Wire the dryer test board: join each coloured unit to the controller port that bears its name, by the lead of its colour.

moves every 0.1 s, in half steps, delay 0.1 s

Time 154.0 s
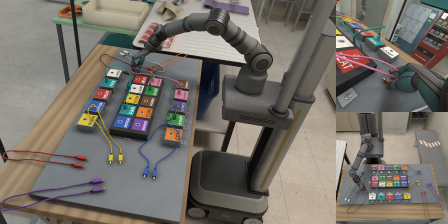C539 R480687555504592461400501492000t513540604i513562605m505537556e560609537

R500512510428500494500
R500512510434500493500
R499512508444502494500
R499510508457502495500
R499508508467502496500
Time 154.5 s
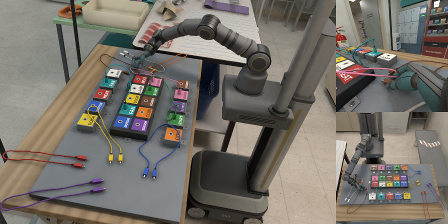C539 R480687555507564424400500491000t513541604i514562606m505537556e555622552

R499506508479502498500
hold
hold
hold
R498476500502500500500t500507498i499495499m500500502
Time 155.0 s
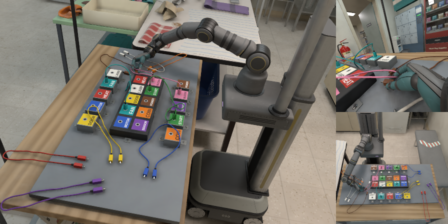C539 R480688555507552415400500492000t513540604i514562606m505537556e555627556

R501442492506500499500t501515494i500487497m500500501
R503398471518496501500t503525488i502478493m500500499
R509370448533494502500t504528485i503475491m500500498e536386425
R515356424550488506500m500500498e554372401
R519358409562486507500t504526486m500500498
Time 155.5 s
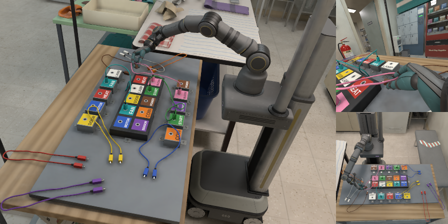C539 R480676552508559420400501491000t513542604i514561606m505538556e558616550

R521380401569484510500m500500498
R523406399573484514500
R525440398574482517500
R525466398575482521500
R525486398575482523500
